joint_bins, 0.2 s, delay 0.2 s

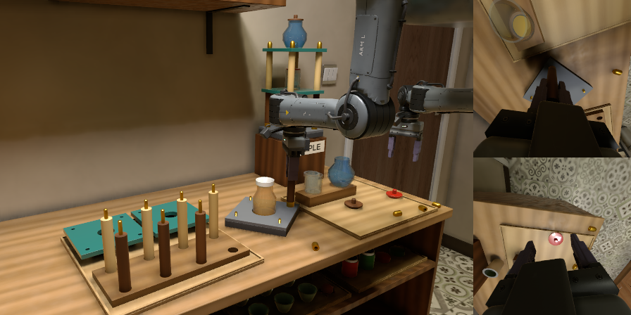R joints -21 -1 4 111 25 -91 42, 300 -300 943, 0 0 -100, -95 -31 0, 72. L joints -3 -1 -3 94 -63 -91 -53, 366 150 932, 0 0 -100, -87 49 0, 23. Torso joints 664. Base. Camera -466 886 1292, 81 -52 -27, -54 -84 1

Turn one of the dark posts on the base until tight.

128 128 128 129 128 127 128 195 128 127 129 128 125 127 42 0 127 128 128 128
